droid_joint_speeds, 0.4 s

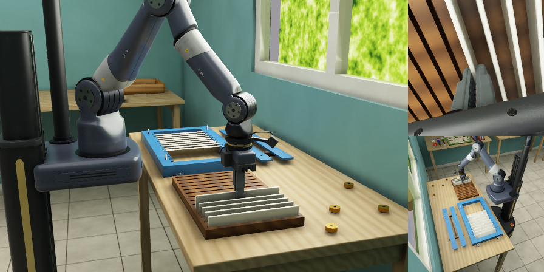R joints 45 48 89 0 43 -45, 383 -323 31, 0 0 -100, -1 -100 0, 5. Torso joints 523. Base. Camera 5 -1312 448, 27 93 -24, 96 -28 0

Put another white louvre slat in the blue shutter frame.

[-0.10, -0.34, 0.12, 0.03, 0.25, 0.08, 1.00, 0.000, 0.000, 0.000, 0.000]
